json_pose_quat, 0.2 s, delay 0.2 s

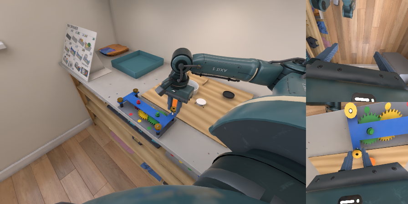R 352 -342 81, 1 0 -100, 96 29 1, 27. L 290 269 150, 0 0 -100, 0 100 0, 110. Base. Head -36 42. Camera 97 -49 456, 60 -44 -67, -59 -81 0
{"right": {"position": [0.352, -0.342, 0.081], "rotation": [0.004, 0.595, 0.804, 0.002], "gripper": 0.027}, "left": {"position": [0.290, 0.269, 0.150], "rotation": [0.000, 0.000, 1.000, 0.000], "gripper": 0.110}, "base": [0.000, 0.000, 0.000], "head": [-0.629, 0.730]}

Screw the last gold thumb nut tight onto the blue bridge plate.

{"right": {"position": [0.352, -0.342, 0.073], "rotation": [0.000, 0.595, 0.804, 0.002], "gripper": 0.014}}
